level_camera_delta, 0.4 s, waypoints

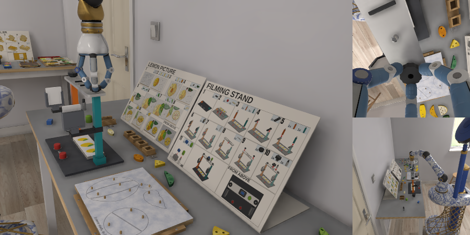R -231 208 854, 1 100 -2, 95 -2 -30, 28, tips 0 -23 146, 18 11 146, -19 11 146. Base. Camera 476, 1 33 94, 100 -4 0

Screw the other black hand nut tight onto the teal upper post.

R500500499501607498485t500509497i487494494m512493495 B500500500
